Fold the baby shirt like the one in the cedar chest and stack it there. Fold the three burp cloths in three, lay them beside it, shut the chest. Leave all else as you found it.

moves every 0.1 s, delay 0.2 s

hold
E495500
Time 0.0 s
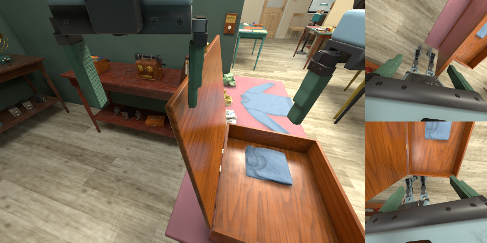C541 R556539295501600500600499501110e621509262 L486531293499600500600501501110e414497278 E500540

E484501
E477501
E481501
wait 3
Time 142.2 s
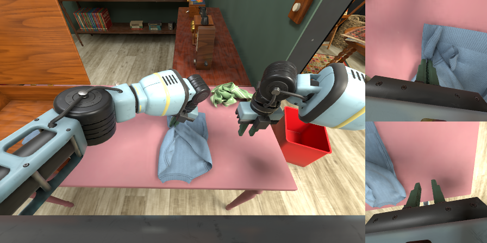C553 R554612322500600499600500500026e619559280 L486633345458591500591542500003e451562299 E500552

hold
R500500500500500500497 L497500500500500499500
L495501500500500498510
L496501500500500499509
L499501500500500500505
L502500500
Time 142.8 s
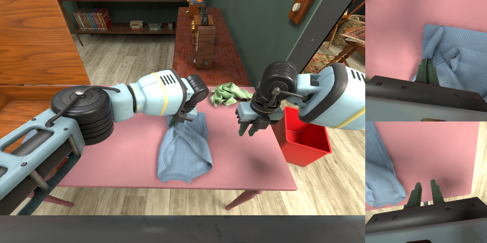C553 R554612322500600499600500500023e619559280 L485633345459591500591541500008e449562299 E500552

L502500500500500500507
L501500500
R501500502 L501499500500500499506e500496501
R504500510 L502493500500500497500
R508500519 L502486500500500495500
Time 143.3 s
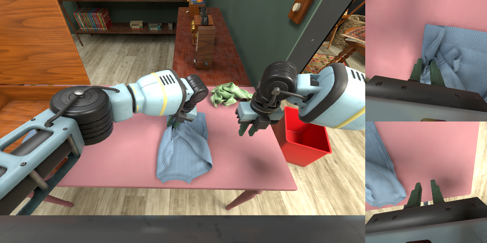C553 R554612322500600499600500500023e619559280 L485633345459591500591541500020e449562299 E500552

R508500524 L502483500500500493500
R507500525 L502483499500500492500
R504500525 L503485499500500492500
R503500525 L504487498500500492500
R500500524 L507489495499500492500
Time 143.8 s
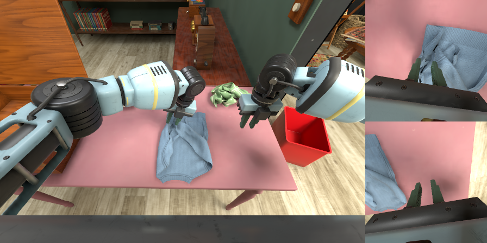C553 R557612333500600499600500500023e615559283 L486625345470595500595530500026e441557301 E500552

R498500524 L509491491499500493500
R496500523 L513491486500500493500
R494500523501500500500 L517492483500500493500e491496500
R489501522 L520493480500500492500
R484503521 L521494478499500492500
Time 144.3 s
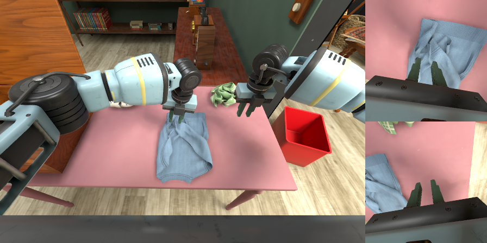C553 R557612344500600499600500500023e609558288 L490620341482598500598518500026e435556301 E500552

R479506519 L521495478499499492500
R475507517 L521496478500499493500
R475508513 L520499480500500495500
R476508510 L519500483500501496500
R478509506 L518502485
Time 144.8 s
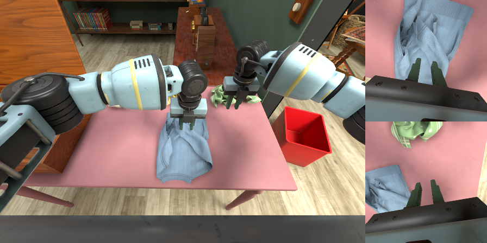C553 R547614355500600499600500501023e596559295 L502617330496600500600504501026e433556301 E500552

R478509504 L516505485499500499500
R478510503 L515508486
R478511502 L515509487e512503499
R479512500 L515510488e513503499
R479512498 L515511488e513505498
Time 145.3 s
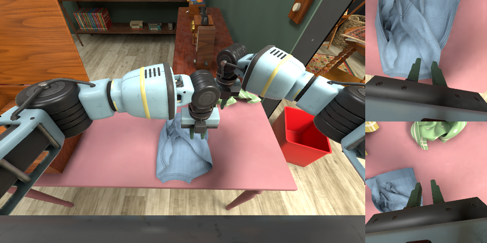C553 R535619358500600500600500501023e584561299 L511619321500600499600500500026e438559301 E500552

R480512497 L514513489
R481510497 L512511491
R489507498 L507508494
R496502499
hold
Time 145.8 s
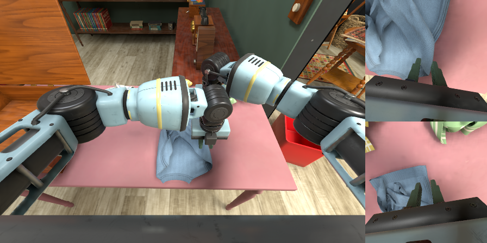C553 R523626357500600500600500501023e574564300 L519626315500600499600500500026e445563300 E500552

hold
R501507500 L500506500
R500514500 L500514500
R500519500 L500518500
R500519501 L500518501
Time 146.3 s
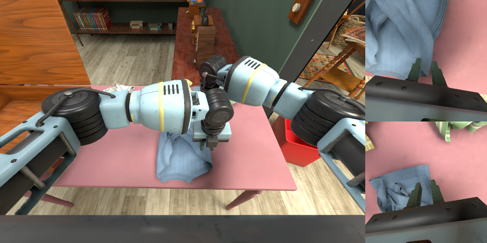C553 R523628357500600500600500501023e574565300 L519628315500600499600500500026e445563300 E500552

R500518500 L501518500
R499516500 L501516500
R500509500 L500509500
R500502500
R500501500
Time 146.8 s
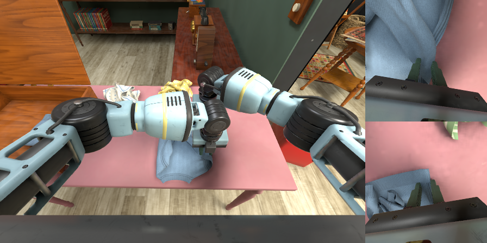C553 R523637357500600500600500501023e572569299 L520637315500600499600500500026e446569298 E500552

hold
hold
R499501500500500500497 L499502500500500500496
R499501500500500500490 L498502500500500500490
R498501500 L497502500
R499501500500500500497 L497502500500499500495
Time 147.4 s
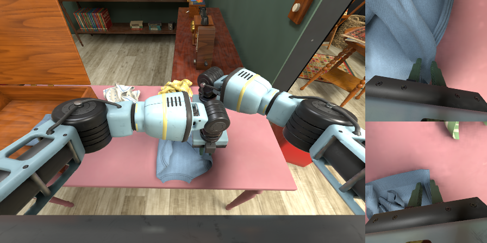C553 R523637357500600500600500501014e572570299 L519637315500600500600500500017e446569298 E500552

R498501500 L497502500
R498501501500500500497 L497502500500500500497
R498501500 L497502500
R498501500500501500497 L496502500500500500497
hold
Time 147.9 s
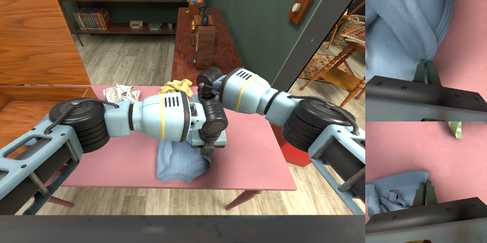C553 R522637357500600500600500501005e571570300 L518637315500600500600500500009e444569298 E500552

R498501501 L496502500
R497501501
R497501500 L497502500
R498501500 L497502500500500501490
hold
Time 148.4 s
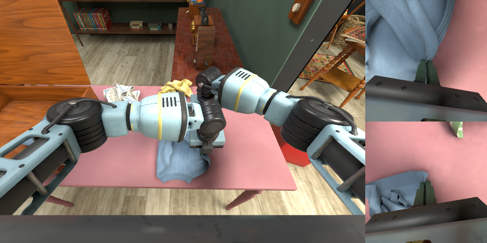C553 R521637358500600500600500500003e570570300 L517637315501600500600499500005e443569298 E500552

hold
L499502500499500500500
hold
hold
hold
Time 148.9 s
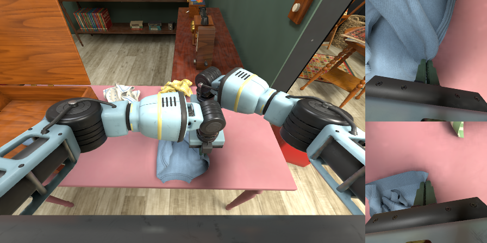C553 R521637357500600500600500500003e570570300 L517637315500600500600500500004e443569298 E500552

hold
R498496500500499498500 L498496500500500498500e494495502
R497490500500499495500 L496490500500500496500
R495488500500500494500 L495487501500500495500
R495490500500500494500 L494487500500500495500
R495493500500500494500 L493489500500500494500
R494494501500501494500 L493491500500500493500
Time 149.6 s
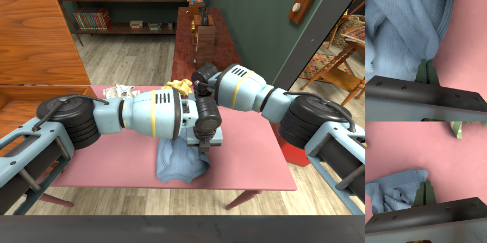C553 R520634357505600500600495501003e567567300 L516633315505600500600495500004e439567299 E500552

R492496500499500494500 L491493500499500494500
R492498500500500494500 L490495500499500494500
R492499500500500494500 L490496501500500494500
R493499500500500495500 L491498500500500495500
R495499500500500497500 L494499500500500497500
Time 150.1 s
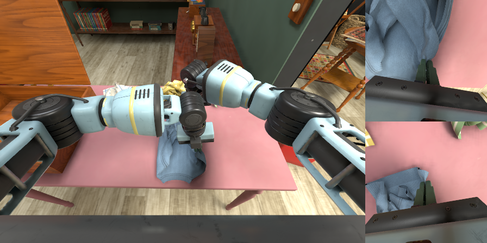C553 R516631357516599500599484500003e558565301 L511629315516599500599484500004e428567299 E500552

hold
hold
R501500500 L501500500
hold
hold
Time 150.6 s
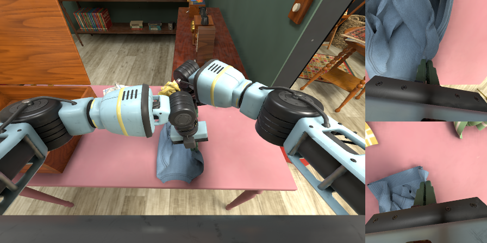C553 R514631357521598500598479500003e553564301 L509628315521598500598479500004e423568298 E500552

hold
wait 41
R496500500501500498500 L497500500500500497500
R493501500501500496500 L495501500500500493500
R490501500501500495500 L493502500500500491500
R491502501501500495500 L493502500500500491500
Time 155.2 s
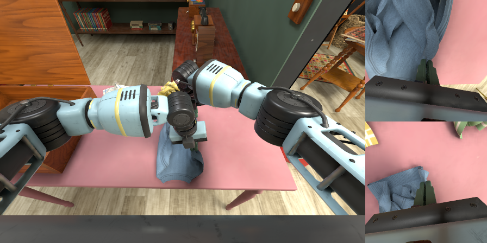C553 R513631357522597500597478500003e552564301 L508628315523597500597477500004e422568297 E500552

R492503501502499495500 L493503500500500491500
R493503501502499495500 L493504500500500491500
R493504501502500495500 L493505500500500491500
R494505500502500495500 L493506499500500491500e481507491
R495505500503500495500 L493507500500500491500
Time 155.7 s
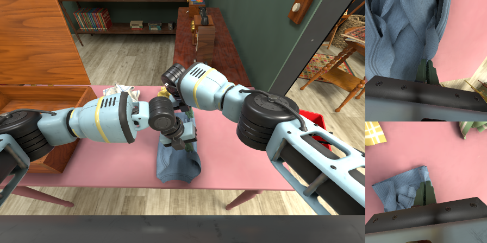C553 R508632358532595503595468500003e538564297 L504630315541591500591459500004e409574292 E500552

R497504501502500496500 L494506500500500493500
R498502501 L497503500500500496500
hold
hold
hold
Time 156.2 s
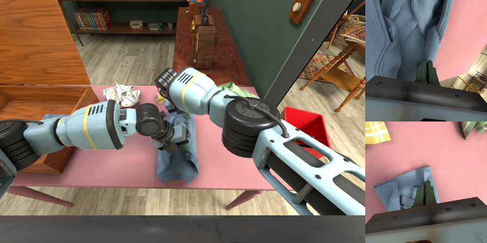C553 R507634358537593506593463499003e532565295 L502632314550587500587450500004e403576288 E500552

hold
hold
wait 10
R500500500501500500510 L499500500500500500510
L498500500
R500499500500500500500 L498500500
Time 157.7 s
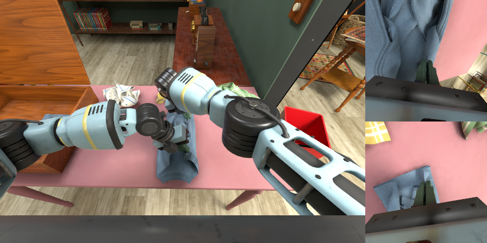C553 R506634358537593506593463499012e533565295 L502632314550587500587450500008e403576288 E500552

R499499500499500500506 L498499500499500499506
L498499500
R498500500500500501508 L497500500500500501506
R494500500500500504500 L496500500501500504500
R490500501499500508500 L495500500500500508500
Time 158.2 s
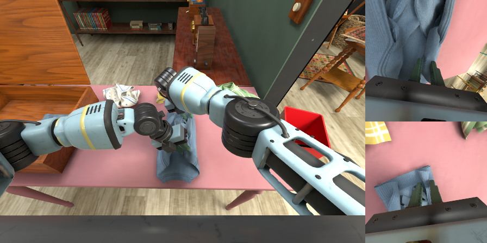C553 R506633358537593506593463499025e532565295 L501632314550586499586450500026e402576288 E500552

R489500501498500510500 L495501499500500510500
R490500500498500511500 L495502498500500510500
R492500500498500512500 L494501499500500511500
R495497500498500512500 L493501499500500511500
R499483498498500511500 L493501499500500512500
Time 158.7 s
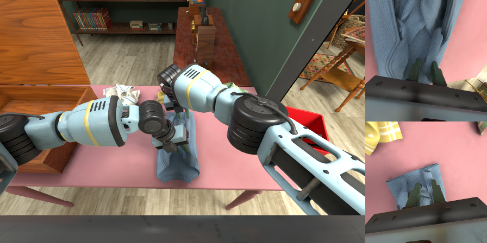C553 R501634358519598503598481500027e538564297 L497632314534594500594466500026e406572291 E500552

R502468497499500510500 L493500498500500512500
R508467495499500508500 L493490498500500512500
R514476493499500505500 L493482497500500511500
R521483492 L492475497500500510500e507478508
R529486490499500501500 L489474496500500508500e502477506
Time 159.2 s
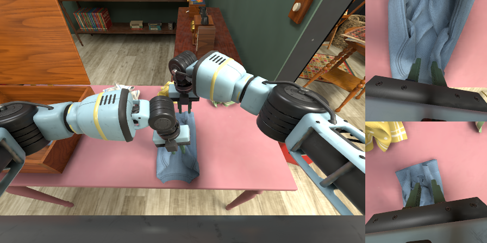C553 R504621356503600501600497500027e557561302 L493629313513599500599487500026e412566295 E500552

R536488488 L482477496500500505500
R540489486499500501500 L474483495500500503500
R541491484 L467487495500500503500
R539493483500500501500 L463489495500500503500
R535495481 L462491494500500503500
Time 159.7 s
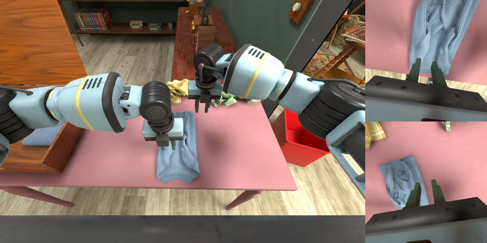C553 R520615350502600500600498500027e576559301 L484618311504600500600496500026e408559296 E500552

R531497480499500501500 L462493494500500503500
R528498479 L465495495e471492484
R526498478 L468497496e473492484
R525498477 L469498496
R524499476 L470499495
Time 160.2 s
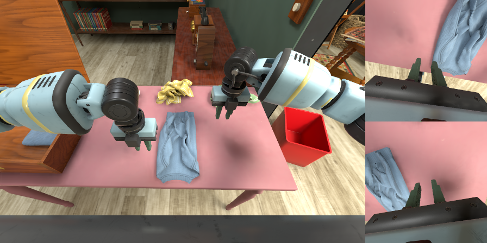C553 R540613338500600500600500500027e602559292 L463614307500600500600500500026e389554286 E500552

R522498476 L471498496
R520500475 L472499496
R518500476 L474500496
R516500478 L477500497
R510500486 L486500498
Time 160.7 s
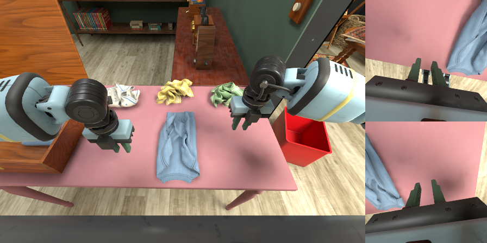C553 R550612326500600500600500500027e613559285 L448613305500600500600500500026e378553277 E500552

L495500500
L499500501
hold
R499500500500501500506 L500500500500501500504
R498500497500505500500 L501500499500505500500
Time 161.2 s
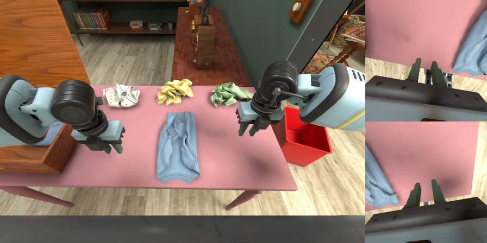C553 R554612322500600500600500500027e619559280 L443613304500600500600500500026e374552272 E500552

R497500494499509501500 L502500498501510500500
R496500492499512501500 L503500498501512499500
R495500492499513501500 L504501498501513499500
R494501491499514501500 L505501498501514499500e501497501
R493501491499514501500 L506501497501514499500
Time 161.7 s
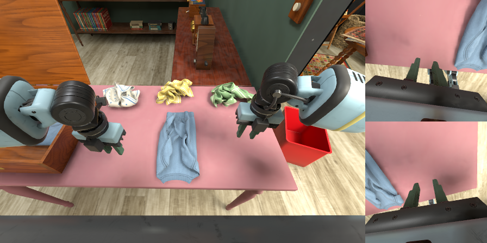C553 R552612319499600499599501486033e619560280 L444613303501600501599499486030e374553272 E500552

R492501491499515501500 L507500497501515498500
R490502490499515502500 L507502496500515498500
R489502490499515502500 L508501497501515499500
R489502491498516502500 L509501497501516499500
R488502491498516502500 L510502497501517499500
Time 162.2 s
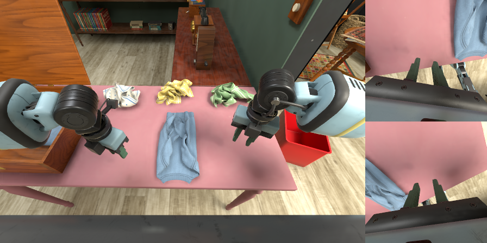C553 R548613314496600498591503459033e619561280 L448614302504600501591497459030e374553273 E500552

R487503490499516501500 L511502497501516498500
R486503490499516501500 L511502497501516498500
R486503490499517502500 L511502496501517499500
R485503492499517502500 L512503496501517499500e506499507
R484504492499516501500 L513503496501516498500
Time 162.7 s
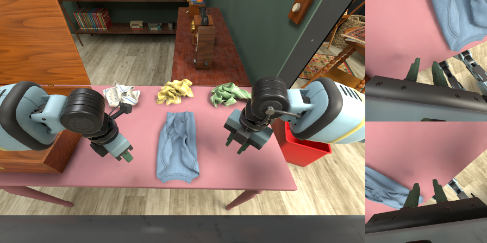C553 R541615309493600498575504434033e617564281 L454615301507600501574495433030e377554276 E500552

R484504491498516501500 L513503497502516498500
R484504491498517502500 L513503496502517499500
R483504492499516502500 L513503496501516499500
R483505493499516502500 L513504496501516498500
R482506493498516502500 L514506496502515497500
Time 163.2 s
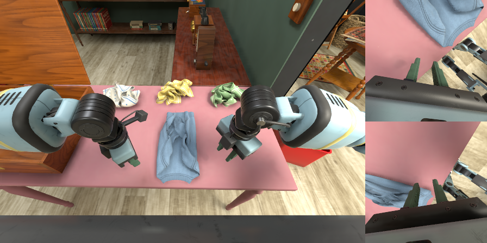C553 R532616304489599499550504414033e612568283 L461617298510599501550496413030e380555279 E500552

R482507493498515502500 L515508496502515497500
R481509493498514503500 L516509497502515498500
R480511493497514503500 L517510497502514498500
R479512493497514502500 L518511497502513497500e512504508
R479512493498513502500 L517512497502513497500e511505507
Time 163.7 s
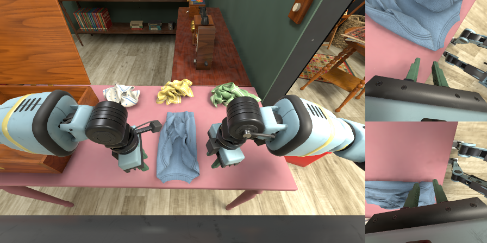C553 R521621300484599499521502402033e605575285 L470621296515599500520497402030e386558283 E500552

R480511493498512503500 L516512497502512498500
R482510494498511502500e489509502 L515511497502511498500
R489506497499507501500 L509506498502507499500
R496502499 L503502499
hold
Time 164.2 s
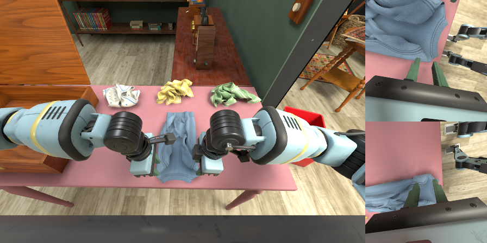C553 R512627297481598499501499400033e598580287 L477627295519598500500500400030e392561287 E500552

L500500500
R500501500 L500501501
R499508501 L501508501
R498515502 L501515500
R497518502 L502518500
R497517503 L502517501
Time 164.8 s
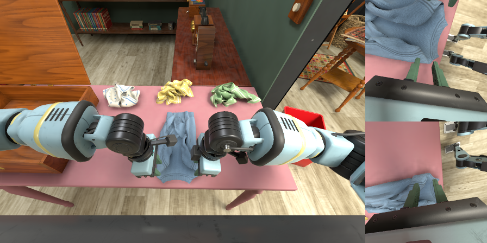C553 R511628297481598499500499400033e598581286 L478628295519598501500501400030e392562287 E500552

R499513502 L501513501
R500508501 L500508500
R500505500 L500505500
R500505499 L500505500
hold
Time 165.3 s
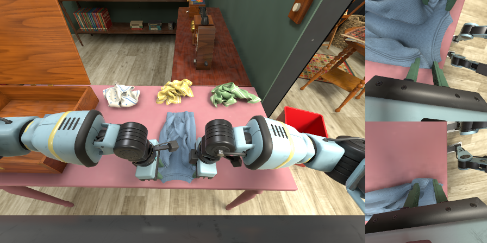C553 R510636298481598499501499400033e597585285 L478636295519598501500501400030e393567286 E500552

hold
hold
R500502501500500500492 L500502500499500500495
R500502501500500500490 L500502501499500500490
R500501501 L500502501
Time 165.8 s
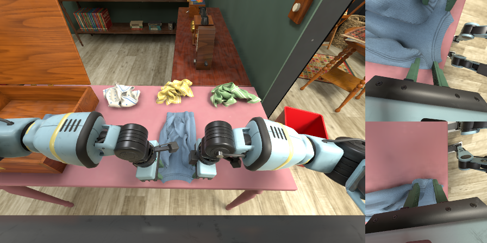C553 R510637298481598500501500400030e597585285 L478637296519598501500501400025e393567286 E500552

R500501501499500500490 L500502501500500500493
R500502502499500500490 L500502502
R500501501500500500497 L499502501499500500496
R500501501 L499502502
R500502502500500500497 L500502502500500500496
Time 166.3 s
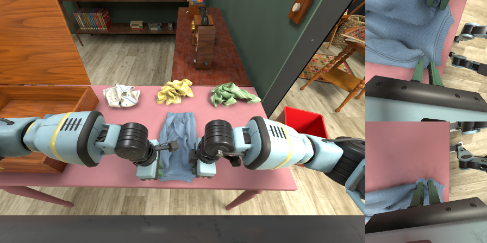C553 R510637299480598500501500400010e597585285 L478637296519598501500501400011e393567287 E500552

L500502502
R501501502 L499502502
L499502502
R500501502 L499502503
R500501502
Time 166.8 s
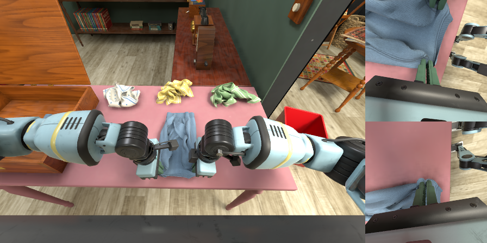C553 R510637299480598500501500400005e597585285 L478636297519598501500501400005e393567287 E500552

hold
hold
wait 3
R501495502499500500500 L500496502499500500500
R501489503 L499489503
R501485505499500500495 L499485505499500500495
